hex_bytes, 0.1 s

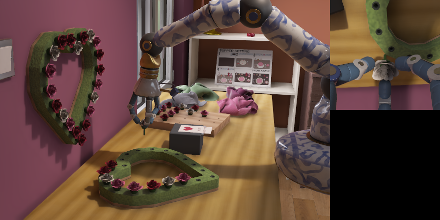R -62 392 1278, -9 100 4, -74 -4 -68, 31, tips 0 -24 146, 21 12 146, -20 11 146. Base. Camera 529, 0 27 96, 100 -1 0

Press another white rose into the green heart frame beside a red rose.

87490F8007F7804786E20800800800800800800800800800800800800
